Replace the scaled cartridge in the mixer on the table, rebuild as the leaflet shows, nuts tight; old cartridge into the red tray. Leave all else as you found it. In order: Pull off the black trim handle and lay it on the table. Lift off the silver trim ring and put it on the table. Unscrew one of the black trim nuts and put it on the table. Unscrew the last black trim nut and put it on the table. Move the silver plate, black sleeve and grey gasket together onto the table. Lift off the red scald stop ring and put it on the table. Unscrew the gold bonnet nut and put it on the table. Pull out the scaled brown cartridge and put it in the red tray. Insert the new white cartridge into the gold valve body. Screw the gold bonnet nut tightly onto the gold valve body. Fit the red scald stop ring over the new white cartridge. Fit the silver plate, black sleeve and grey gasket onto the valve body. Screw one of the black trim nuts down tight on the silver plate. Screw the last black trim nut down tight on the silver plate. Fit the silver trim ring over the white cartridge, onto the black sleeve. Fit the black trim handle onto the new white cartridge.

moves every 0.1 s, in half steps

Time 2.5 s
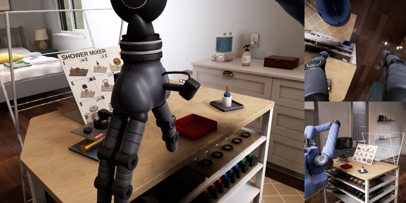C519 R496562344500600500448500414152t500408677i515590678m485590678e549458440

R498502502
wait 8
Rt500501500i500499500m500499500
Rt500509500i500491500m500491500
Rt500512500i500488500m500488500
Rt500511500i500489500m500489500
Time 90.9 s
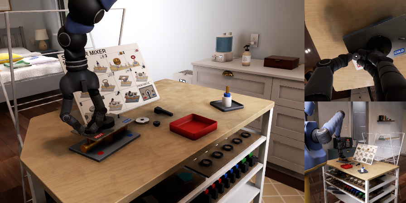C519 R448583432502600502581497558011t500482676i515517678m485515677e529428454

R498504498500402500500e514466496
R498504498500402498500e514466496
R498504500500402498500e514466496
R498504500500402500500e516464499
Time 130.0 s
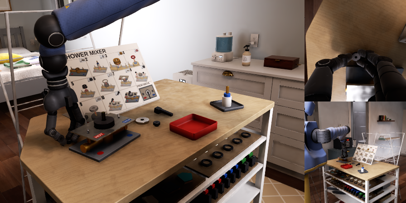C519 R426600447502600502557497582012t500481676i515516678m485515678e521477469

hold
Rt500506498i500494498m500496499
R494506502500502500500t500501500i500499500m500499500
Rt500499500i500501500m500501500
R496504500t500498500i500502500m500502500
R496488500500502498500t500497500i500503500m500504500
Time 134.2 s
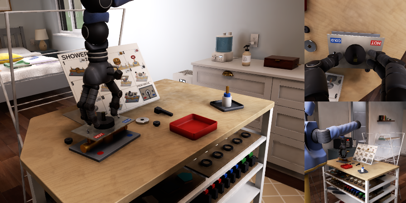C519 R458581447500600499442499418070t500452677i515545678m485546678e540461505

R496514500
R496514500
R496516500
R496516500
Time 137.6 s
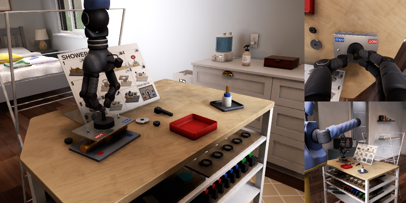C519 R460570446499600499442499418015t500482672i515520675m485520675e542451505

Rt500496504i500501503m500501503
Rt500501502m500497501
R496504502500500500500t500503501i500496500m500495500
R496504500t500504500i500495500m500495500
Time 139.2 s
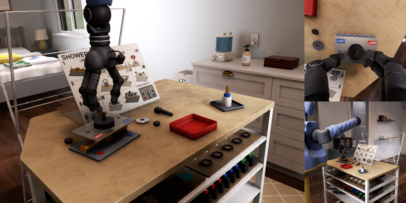C519 R461569446499600499442499418064t500456677i515542678m485542678e543450505

R492514500
R492516500
R494516502
R494516502
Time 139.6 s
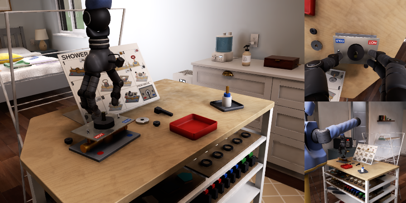C519 R460571446499600499442499418070t500453677i515546678m485546678e542451505

R492514502
R492516500
R492516500
R494516500
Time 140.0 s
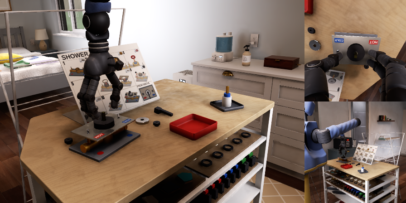C519 R459574447499600499442499418070t500453677i515546678m485546678e541453505

R494514502
R494514502
R492514502
R492516500500500498500
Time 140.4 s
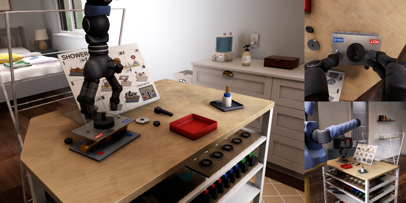C519 R459576447499600499442499418070t500453677i515546678m485546678e541455504

R494512500
hold
R496504500
hold
hold
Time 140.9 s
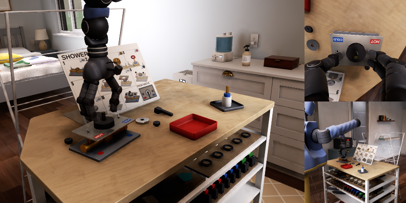C519 R458577447499600499442499418070t500453677i515546678m485546678e540456504

R496508498
R496512498
R496516498
R496516498
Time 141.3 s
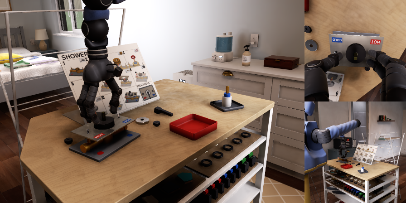C519 R458579447500600499442499418070t500453677i515546678m485546678e540457504

R496516498
R496514498
R496516500
R496516500
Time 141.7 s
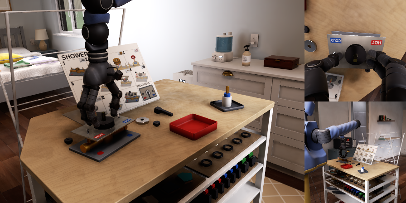C519 R458581447500600499442499418070t500453677i515546678m485546678e540458504

R496516500
R496514498e512482510
R496516498e512482510
R498516500e512486512
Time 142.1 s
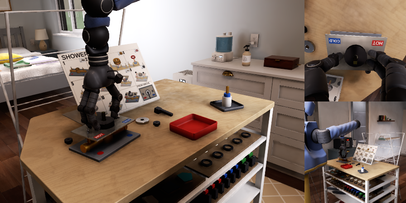C519 R458584447499600499442499418070t500453677i515546678m485546678e539459503

R496516500e512490514
R496516500e512490514
R496504500e514478512
hold
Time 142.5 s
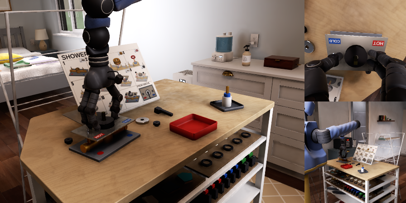C519 R458584447499600499442499418071t500453677i515546678m485546678e539460504

hold
hold
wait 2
Rt500505500i500495500m500495500
hold
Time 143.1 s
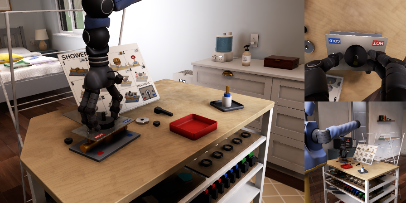C519 R458584447499600499442499418068t500454677i515545678m485544678e539460504

Rt500505500i500495500m500495500
Rt500505500i500495500m500495500
Rt500505500i500495500m500499500
Rt500501500i500499500
Rt500506499i500495499m500495499
Rt500513497i500490498m500489498
Rt500519495i500486497m500485497
hold
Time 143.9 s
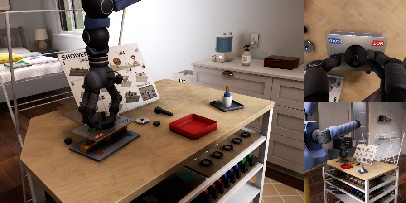C519 R458584447499600499442499418057t500460676i515540678m485540678e539460504

Rt500518495i500485497m500485497
Rt500518496
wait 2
R496490498
R496476498
R496468498
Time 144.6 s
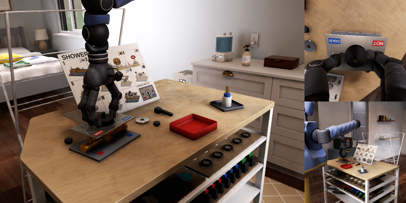C519 R458581447499600499442499418057t500460676i515540678m485540678e540458504

R496466500
R496460500
R500456498
R510452492
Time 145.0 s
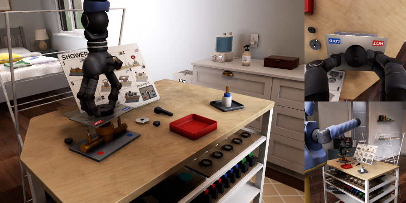C519 R459572447499600499442499418057t500460676i515540678m485540678e541453504

R526452487e533444523
R547468478e535450527
R561488470e533468531
R567510468e531482533
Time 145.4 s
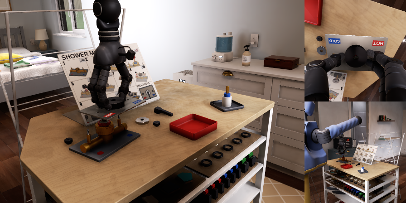C519 R470566442499600500442499418057t500460676i515540678m485540678e546447508

R567528470e527490531
R563548470e519506527
R557566472e511524524
R553578472e503530516
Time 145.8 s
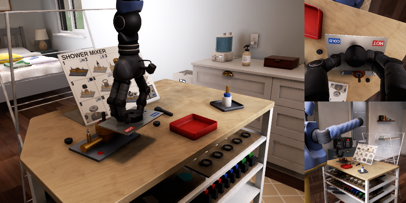C519 R484576436499600500442499418057t500460676i515540678m485540678e548452513

R553582474e503530516
R545576477e502530512
R533568483e500528508
R514554490e498518502
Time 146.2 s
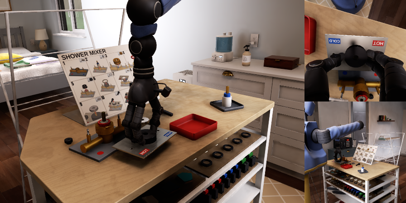C519 R493591432500600499442499418057t500460676i515540678m485540678e546462514

R502542496e502510506
R496524500e502498502
Re506492506
hold
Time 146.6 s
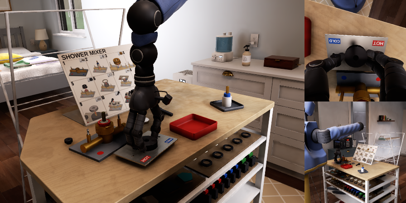C519 R493595432500600499442499418057t500460676i515540678m485540678e546466514

hold
R498502498500500500500
hold
R496504500
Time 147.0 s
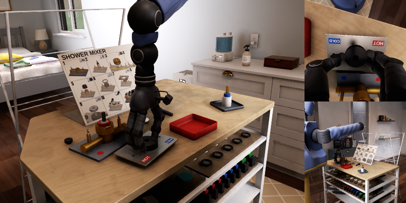C519 R494595431499600499442499418057t500460676i515540678m485540678e546466514

R496508500
R496512500
R496512498
R496512498
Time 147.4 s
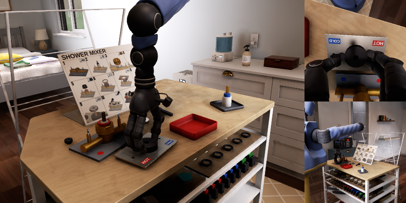C519 R493597431499600499442499418057t500460676i515540678m485540678e546467514

R498512498
R498502500
hold
R496502500
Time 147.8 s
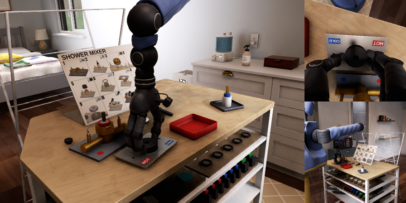C519 R494597432499600499442499418057t500460676i515540678m485540678e546468514

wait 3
R496504498t500513497i500490498m500489498
Rt500504500i500497500m500497500
Rt500499500i500501500m500501500
R498502500t500498500i500502500m500502500
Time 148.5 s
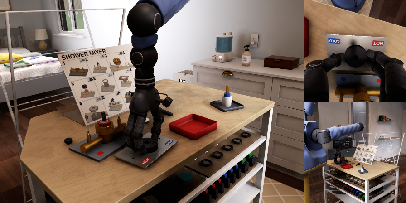C519 R493597431499600499442499418059t500459677i515541678m485541678e545468514

R498490500t500497500i500503500m500503500
R498478500t500495500i500504500m500504500
R496474500t500495500i500505500m500505500
R496478500i500503500m500503500
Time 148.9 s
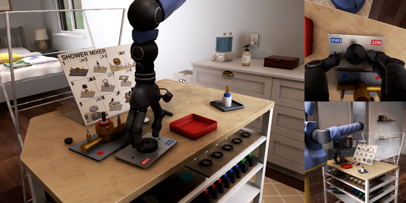C519 R494593432499600499442499418068t500454677i515545678m485545678e546465515

R496488498
hold
hold
hold
Rt500498501i500502501m500502501
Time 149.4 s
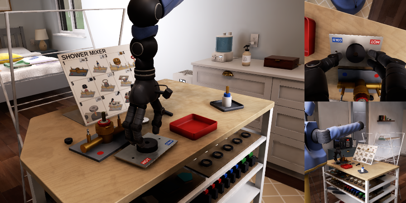C519 R493591432499600499442499418071t500453677i515546678m485546678e547464515

Rt500487504i500513503m500513503
Rt500474504i500527503m500528503
Rt500462500i500538500m500538500
Rt500467496i500528498m500528498
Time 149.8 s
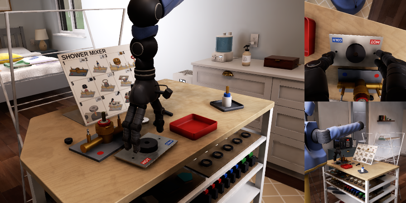C519 R494591432499600499442499418133t500421680i515577681m485578681e547464515

Rt500480496i500520496m500519496
hold
hold
hold
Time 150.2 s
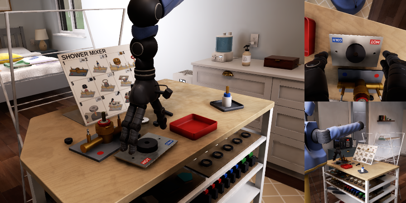C519 R494591431499600499442499418152t500408677i515590678m485590678e547464515

R492492502t500508500i500491500m500492500
R484482505t500512500i500487500m500488500
R468470513498500500500t500511500i500488500m500488500
R451464518t500509499i500489499m500489499e510454500
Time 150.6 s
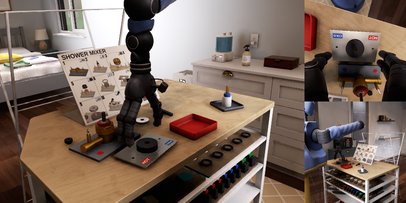C519 R489586433499600498442498418134t500420677i515577678m485577678e547462515

R437454526498500500500t500507500i500488500m500489500
R429450530t500506500i500488500m500488500
R425446532498500502500t500506500i500487500m500488500
R425448530t500507499i500488500m500488500
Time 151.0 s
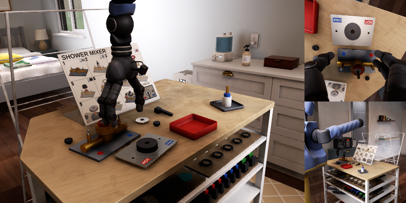C519 R475574440498600497443496418112t500428677i515562678m485563678e547455513

R431458528t500508499i500488500m500488500e504456490
R435470524500500502500t500509500i500488500m500488500e502460488
R439488524t500509500i500488497m500488499e502474492
R447508520498500502500t500510500i500488492m500488493e500490496
